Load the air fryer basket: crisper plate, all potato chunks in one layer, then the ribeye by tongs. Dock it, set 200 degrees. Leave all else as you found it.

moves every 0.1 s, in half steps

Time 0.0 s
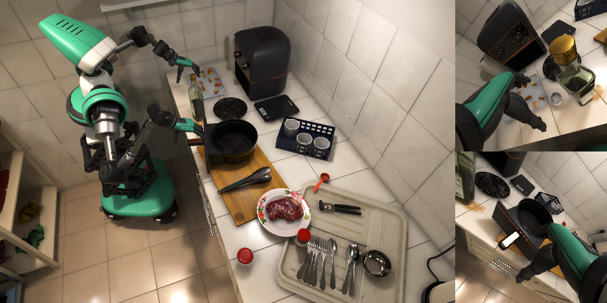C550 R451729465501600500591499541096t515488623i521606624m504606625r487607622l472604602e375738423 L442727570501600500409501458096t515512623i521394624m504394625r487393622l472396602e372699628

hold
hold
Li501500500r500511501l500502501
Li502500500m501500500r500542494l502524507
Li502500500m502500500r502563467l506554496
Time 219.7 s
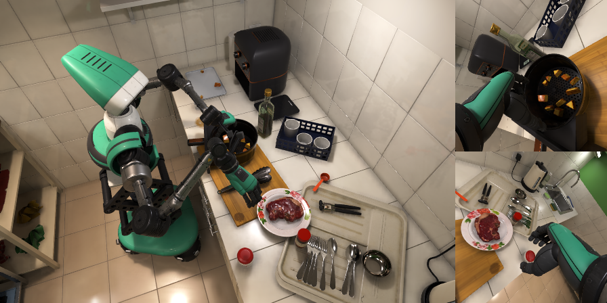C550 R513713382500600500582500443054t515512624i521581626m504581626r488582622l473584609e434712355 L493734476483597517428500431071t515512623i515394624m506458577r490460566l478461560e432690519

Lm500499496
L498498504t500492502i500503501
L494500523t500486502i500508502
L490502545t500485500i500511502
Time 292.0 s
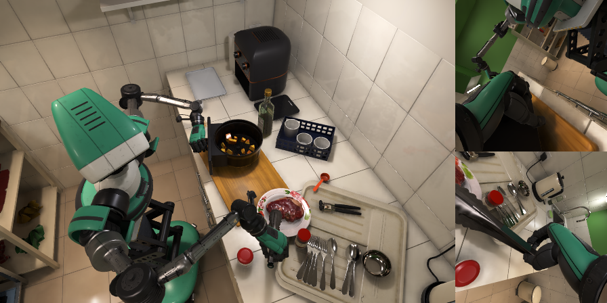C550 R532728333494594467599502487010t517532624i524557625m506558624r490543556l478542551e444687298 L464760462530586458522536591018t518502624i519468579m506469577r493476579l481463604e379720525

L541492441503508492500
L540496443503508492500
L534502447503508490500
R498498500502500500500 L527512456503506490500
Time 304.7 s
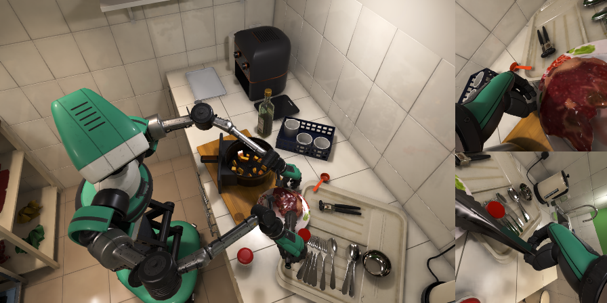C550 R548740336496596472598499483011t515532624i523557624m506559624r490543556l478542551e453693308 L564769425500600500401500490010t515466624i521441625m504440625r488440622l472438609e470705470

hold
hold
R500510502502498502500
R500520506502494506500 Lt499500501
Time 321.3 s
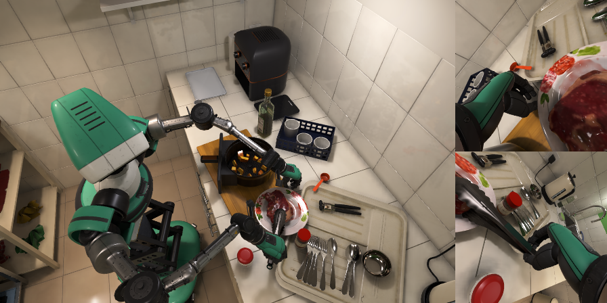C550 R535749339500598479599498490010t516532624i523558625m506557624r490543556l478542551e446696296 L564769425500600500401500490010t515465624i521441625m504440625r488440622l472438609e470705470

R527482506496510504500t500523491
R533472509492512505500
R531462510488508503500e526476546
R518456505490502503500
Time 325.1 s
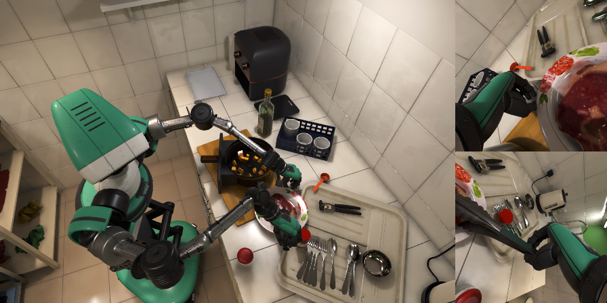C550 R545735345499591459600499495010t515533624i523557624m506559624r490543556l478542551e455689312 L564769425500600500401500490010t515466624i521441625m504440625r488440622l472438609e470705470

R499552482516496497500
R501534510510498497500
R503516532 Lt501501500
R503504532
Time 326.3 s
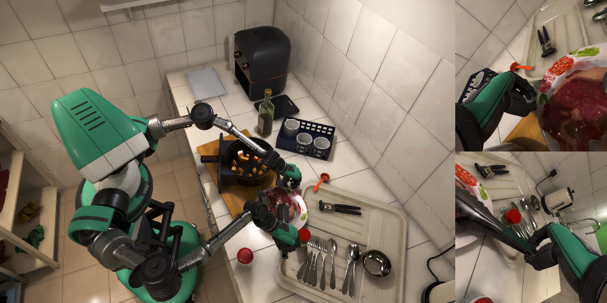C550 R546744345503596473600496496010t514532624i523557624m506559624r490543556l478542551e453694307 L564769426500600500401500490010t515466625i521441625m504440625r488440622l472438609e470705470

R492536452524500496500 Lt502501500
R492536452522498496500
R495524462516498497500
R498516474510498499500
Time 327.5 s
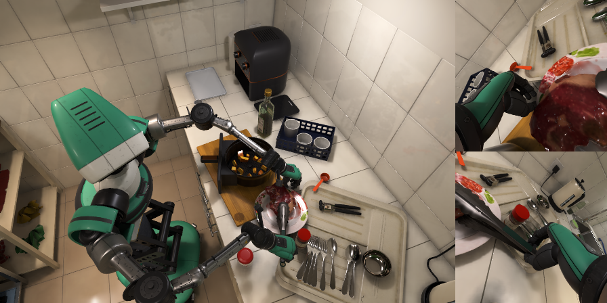C550 R546757346506600496600493497010t515532624i522557624m506558624r490543556l478542551e449703298 L564769425500600500401500490010t515465625i521441625m504440625r488440622l472438609e470705470

hold
hold
hold
R500494504496500502500t503523492i499488496 L500478502t501503499i500498500m500498500r500498500l500497500
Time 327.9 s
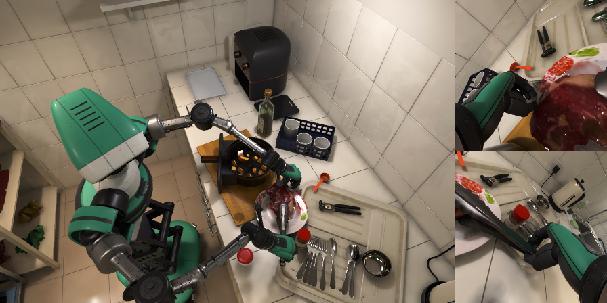C550 R546757346506600496600494497010t515532624i522557624m506558624r490543556l478542551e449703298 L564769425500600500401500490010t515465625i521441625m504440625r488440622l472438609e470705470

R501488508492500505500 L500450506t501510499i500492500m500492500r500492500l500492500
R501482510492500505500e514480521 L497422512t500515499i500487500m500487500r500491500l499487500
R501482510492502505500 L487410517t500517500i500484500m500486500r500486500l499484500
R503484508490502505500 L470402522500502500500t500517501i500483500m500485500r500483500l500485500
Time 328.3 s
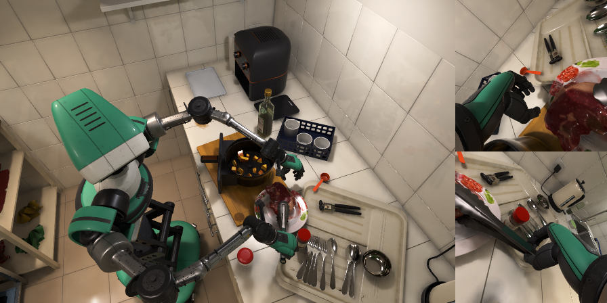C550 R546754347503600491600497496010t515532624i523557624m506558624r490543556l478542551e451700301 L562753428500600500401500490042t515482624i521425626m504426625r488427622l471422609e468699473

R503484508493502507500 L454406522502504500500t500512501i500487500m500487500r500485500l501488500e470444547
R501484508493502507500 L449428512510514499500
R501484508492500505500 L452454498518524501500r500496500l501497500
R503482510490500505500 L463476485522530500500
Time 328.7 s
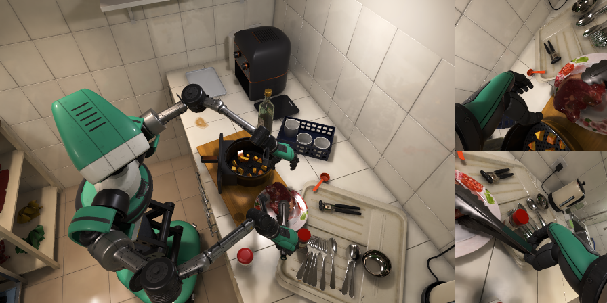C550 R546750348499599485600501495010t515532624i523557624m506558624r490543556l478542551e454698305 L552739430502600508400502502061t515491625i521415625m504415625r488415622l473412609e462690481

R503484508490502505500 L470490478522532500500
R503486508492502505500 L472498478522532500500
R501486508492502505500 L472498478522532500500
R501484510492500505500 L472498476522532498500
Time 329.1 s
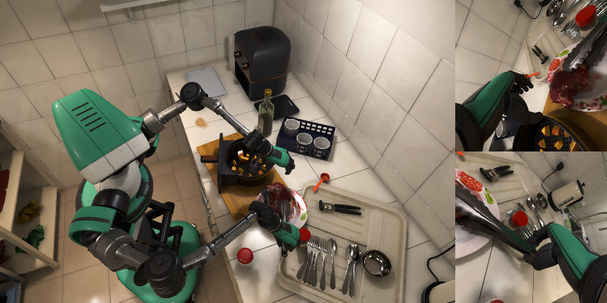C550 R547747350495598479600504493010t515532624i523557624m506558624r490543556l478542551e456696310 L547738425506597524403500525061t515492625i521415625m504415625r488414622l473412609e461687482

R501484508492500505500 L472498476522532498500
R503486508492502505500 L474498478522530498500e496484494
R502486506492502505500 L474498478522530498500e496484494
R500490506494500504500 L474498476520532498500e498488494
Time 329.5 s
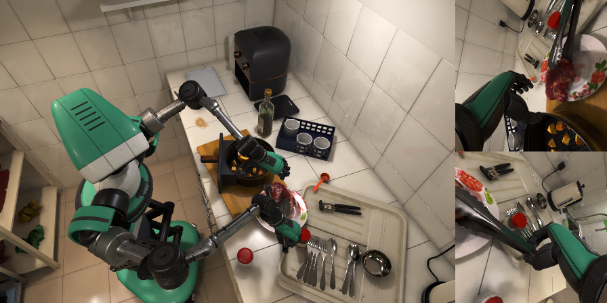C550 R547744351491596474599507492010t515532624i523557624m506558624r490543556l478542551e458694314 L542738421515592537411495546061t515492625i521415625m504415625r488414622l473412609e461685481

L474502478522532498500e496492498
L476500478522532496500e498490494
L476500478522532496500
L476500478522530496500
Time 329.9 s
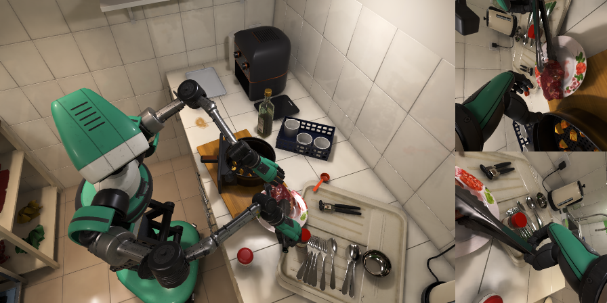C550 R547744351491596474599508492010t515532624i523557624m506558624r490543556l478542551e458694315 L537738416527584547424488564061t515492625i521415625m504415625r488414622l473412609e460683480

L478500478522530496500
L478500476522532496500
L478502476522532496500
L480502478522530496500
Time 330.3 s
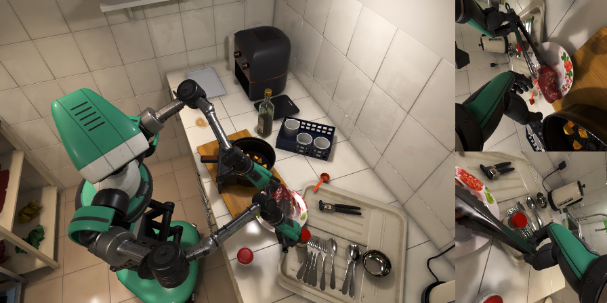C550 R547744351491596474599507492010t515532624i523557624m506558624r490543556l478542551e458694315 L533738411541575552440478577061t515492625i521415625m504415625r488414622l473412609e460681478

L480502478522530496500
L480502478522532496500e497488488
L482502477520530494500e497488488
L489500487512518497500
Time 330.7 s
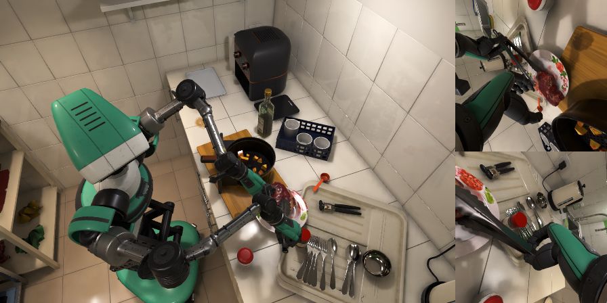C550 R547744351491596474599507492010t515532624i523557624m506558624r490543556l478542551e458694315 L530738406555565553457468584062t515492625i521415625m504415625r488414622l473412609e460679475

L498500496504506500500
hold
L500500500
Rt502524491m500491497 L498500498502502500500
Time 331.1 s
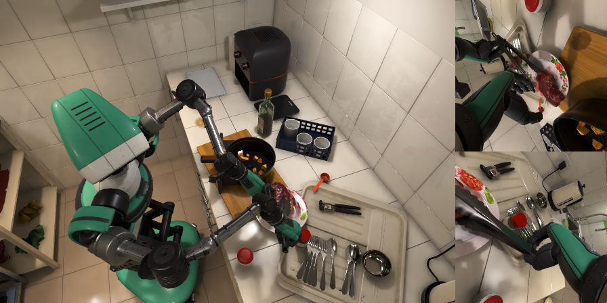C550 R547744351491596474599507492010t515532624i523557624m506558624r490543556l478542551e458694315 L530738406555565553458467584062t515492625i521415625m504415625r488414622l473412609e460679475

L491500491510512497500
L486502481516524495500
L484504475519530492500
L486504475521532492500
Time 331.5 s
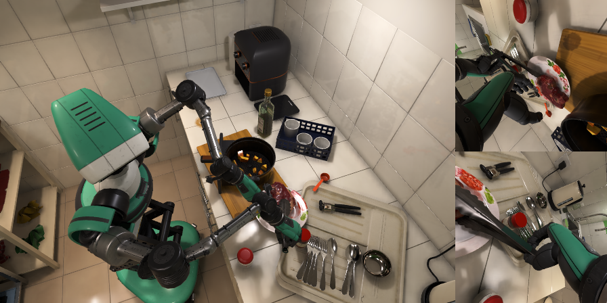C550 R547744351491596474599507492010t515532624i523557625m507558625r490543556l478542551e458694315 L528738402567556550471458586062t515492625i521415625m504415625r488414622l473412609e460679474

L486504477523532492500
L486506475521530492500e499490484
L488506475521530492500e497486482
L488504475521532492500
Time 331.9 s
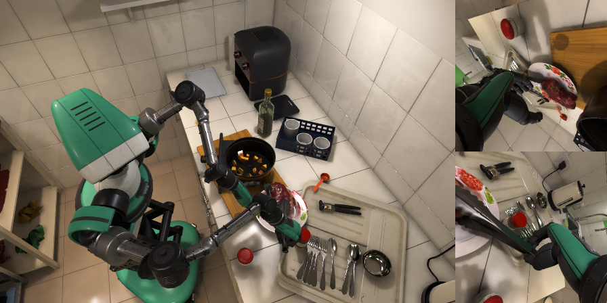C550 R547744351491596474599507492010t515532624i523557625m507558625r490543556l478542551e458694315 L526739397578545543485447583062t515492625i521415625m504415625r488414622l473412609e460677470

L488506475521532492500
L488506477521530492500
L488506475521530490500
L488506473521530490500
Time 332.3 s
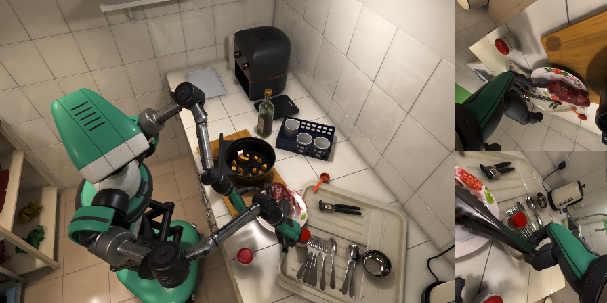C550 R547744351491596474599507492010t515532624i523557625m507558625r490543556l478542551e458694315 L524740390590532528501433574062t515492625i521415625m504415625r488414622l473412609e460676467

L490506473519530490500
L490506475519532490500
L490506475521532488500
L492506475521530488500e497490482
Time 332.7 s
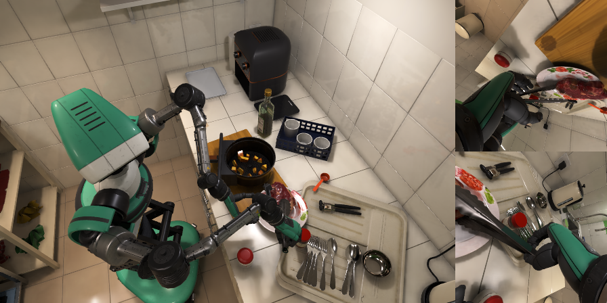C550 R547744351491596474599507492010t515532624i523557625m507558625r490543556l478542551e458694315 L522741383597522511511421561062t515492625i521415625m504415625r488414622l473412609e460675465

L492508475519530488500
L492506473519530488500
L492508473521530488500e509514493
L498510472519530488500e514522499
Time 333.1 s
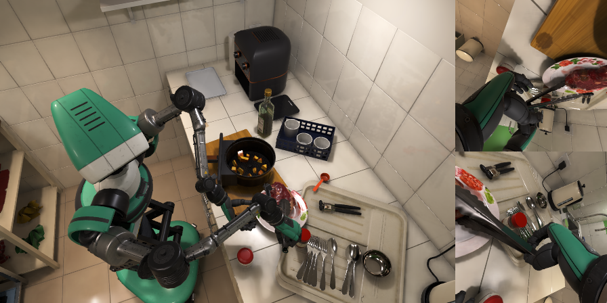C550 R547744351491596474599507492010t515532624i523557625m507558625r490543556l478542551e458694315 L521742377599513492515412545062t515492625i521415625m504415625r488414622l473412609e460675461

L518522472517526491500e524542498
L536534473513520493500e532560495
L541538481508512495500e530562498
L537528489e522554504
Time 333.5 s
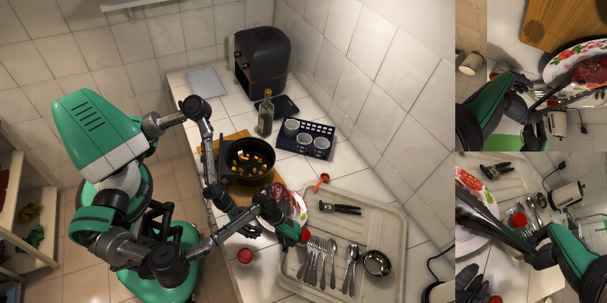C550 R547744351491596474599507492010t515532624i523557625m507558625r490543556l478542551e458694315 L528749372598510481516408536062t515492625i521415625m504415625r488414622l473412609e466686460

L520514496
Rt503524491i498489496m498490495 L506504502
hold
hold
hold
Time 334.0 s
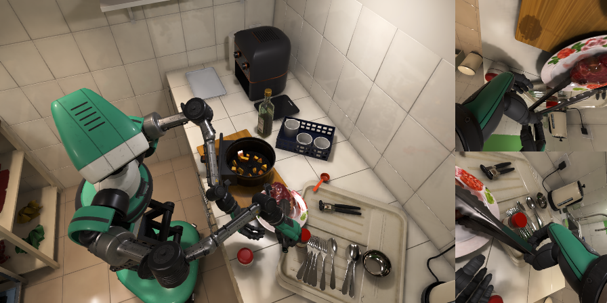C550 R547744351491596474599507492010t515532624i523557625m506558624r490543556l478542551e458694315 L530750371598510481516408536062t515492625i521415625m504415625r488414622l473412609e468690461

L516500497
L534498493498498502500
L547500490
L555500488498498500500
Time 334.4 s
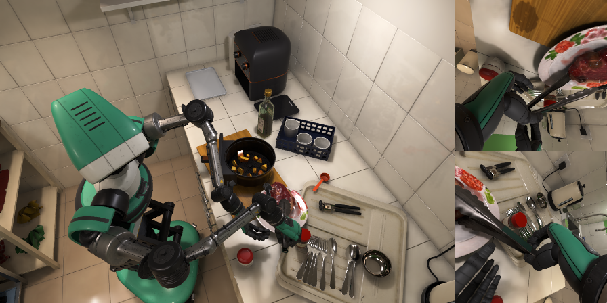C550 R547744351491596474599507492010t515532624i523557625m506558624r490543556l478542551e458694315 L536750370598510482516408537062t515492625i521415625m504415625r488414622l473412609e468691458

L555502488498498500500
L549502490
L542502493
L532502493
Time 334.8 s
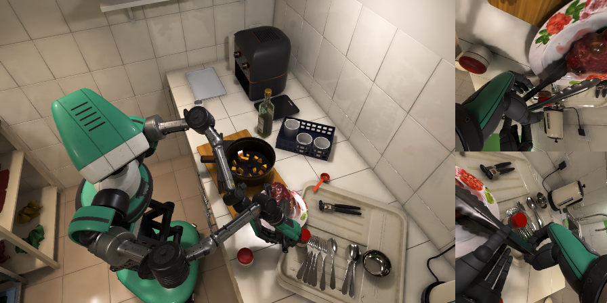C550 R547744351491596474599507492010t515532624i523557625m506558624r490543556l478542551e458694315 L547751368598510483516409538062t515492625i521415625m504415625r488414622l473412609e470695454

L516500497
hold
hold
L500500500
hold
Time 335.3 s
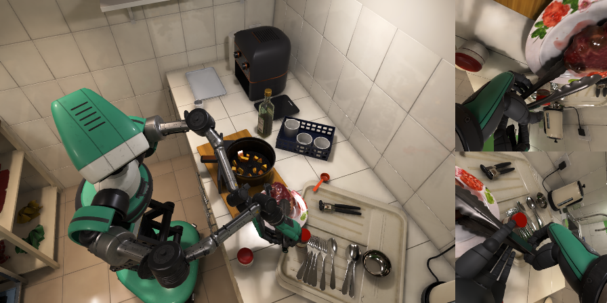C550 R547744351491596474599507492010t515532624i523557625m506558624r490543556l478542551e458694315 L549751368598510483516409538062t515492625i521415625m504415625r488414622l473412609e470696452

Lt500495500i500505500m500505500r500505500l500505500
hold
L498500500498500500500i500505500m500505500r500505500l500504500
L498502500t500496500i500500499m500505500r500505500l500504500
